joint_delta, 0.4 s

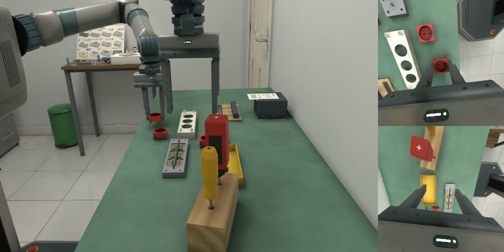R joints 116 24 -115 87 -65 78 -29, 658 -131 210, 0 0 -100, -99 11 0, 94. L joints 105 51 -120 124 88 -70 161, 497 268 44, 0 0 -100, -100 0 0, 43. Torso joints 646. Base. Camera 697 -825 443, -6 93 -37, 100 5 -4

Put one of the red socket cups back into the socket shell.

R522533498382520579407500 L519410534451563486525490 B500500500
